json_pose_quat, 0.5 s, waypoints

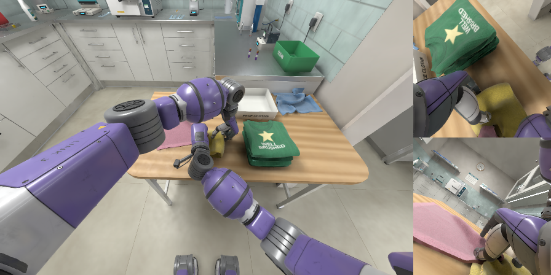R 567 41 833, 66 2 -75, 75 2 66, 17, tips 15 24 124, 15 69 125, 6 44 74, -10 40 66. L 529 -52 838, -3 56 -82, -4 82 57, 22, tips 15 -21 125, 15 -72 126, 6 -44 74, -10 -40 66. Base. Head 0 52. Camera 161 0 1308, 62 0 -78, 0 -100 0
{"right": {"position": [0.567, 0.041, 0.833], "rotation": [0.249, 0.650, 0.671, 0.254], "gripper": 0.017, "thumb": [0.015, 0.024, 0.124], "index": [0.015, 0.069, 0.125], "middle": [0.006, 0.044, 0.074], "ring": [-0.010, 0.040, 0.066]}, "left": {"position": [0.529, -0.052, 0.838], "rotation": [0.008, 0.024, -0.955, -0.296], "gripper": 0.022, "thumb": [0.015, -0.021, 0.125], "index": [0.015, -0.072, 0.126], "middle": [0.006, -0.044, 0.074], "ring": [-0.010, -0.040, 0.066]}, "base": [0.000, 0.000, 0.000], "head": [-0.002, 0.902]}

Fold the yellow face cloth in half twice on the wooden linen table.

{"right": {"position": [0.567, 0.040, 0.833], "gripper": 0.020, "thumb": [0.014, 0.021, 0.125], "index": [0.015, 0.068, 0.125], "middle": [0.006, 0.044, 0.075]}, "left": {"position": [0.534, -0.056, 0.892], "rotation": [0.001, 0.024, -0.994, -0.106], "gripper": 0.029, "thumb": [0.015, -0.016, 0.125], "index": [0.015, -0.076, 0.126]}}
